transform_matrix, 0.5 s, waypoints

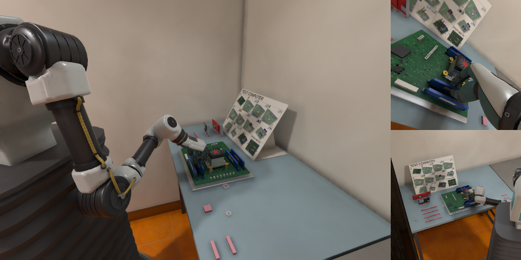R 346 -374 70, 5 -6 -100, 48 -87 8, 2, tips 14 37 124, 24 53 126, 6 55 125, -10 43 56, -22 42 51. Base. Camera -281 -579 510, 87 29 -41, 30 -95 -6
matrix: 0.873 0.485 0.049 0.346 0.487 -0.871 -0.061 -0.374 0.013 0.077 -0.997 0.070; gripper: 0.002; thumb: 0.014 0.037 0.124; index: 0.024 0.053 0.126; middle: 0.006 0.055 0.125; ring: -0.010 0.043 0.056; little: -0.022 0.042 0.051
base: 0.000 0.000 0.000

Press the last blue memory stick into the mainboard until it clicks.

matrix: 0.874 0.484 0.048 0.346 0.486 -0.872 -0.060 -0.375 0.013 0.076 -0.997 0.067; gripper: 0.000; thumb: 0.017 0.054 0.118; index: 0.022 0.046 0.123; middle: 0.006 0.048 0.122
